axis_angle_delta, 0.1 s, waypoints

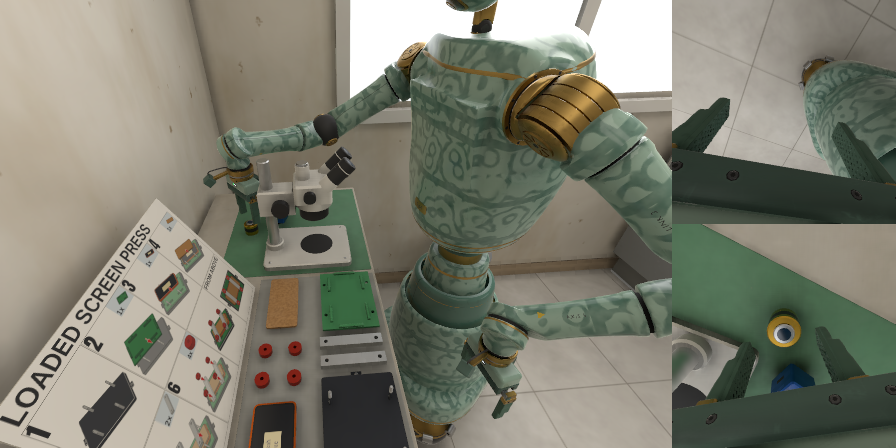R 588 -201 825, 0 0 -100, 47 -88 0, 66. L 137 338 624, 0 0 -100, 0 -100 0, 110. Base. Camera 536 637 1340, -20 -80 -57, -97 25 -2

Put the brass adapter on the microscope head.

right position: 0.1 0.1 -4.0; rotation: -0.98 -0.15 -0.12 0.4
left position: 0.0 0.0 0.1
base: 0.0 0.0 0.0
